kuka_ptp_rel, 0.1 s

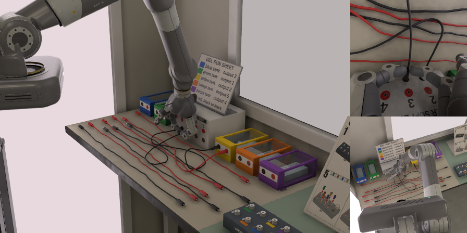R joints -13 62 15 95 -4 21 -108, 561 296 815, 0 24 -97, -50 84 21, 4, tips 0 -16 158, 30 110 168, 0 12 159, -30 111 168. Torso joints 889. Base. Camera 293 -1493 1590, 13 92 -36, 99 -14 -1

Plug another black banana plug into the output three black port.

PTP_REL {A1 0.07, A2 -0.16, A3 0.04, A4 0.30, A5 0.03, A6 -0.17, A7 0.03}
GRIP(16.2)
SET_thumb({thumb_x 0.0, thumb_y -1.8, thumb_z 0.1})
SET_index({index_x 0.0, index_y 2.0, index_z -2.5})
